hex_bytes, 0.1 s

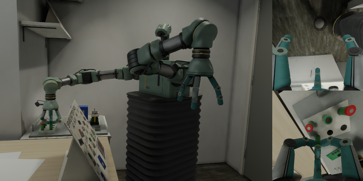R -503 398 1334, 0 100 0, 65 0 76, 13, tips 0 -14 131, 14 7 131, -12 7 131. L 220 136 779, 0 100 0, -60 0 80, 142, tips 0 82 147, 71 -41 147, -71 -41 147. Base. Camera 470, 0 13 99, 100 -3 0

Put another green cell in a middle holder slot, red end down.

7FB83F7988017FF7F1FFF800800800800800800800800800800800800800800800000800800800800800800800800800800800800
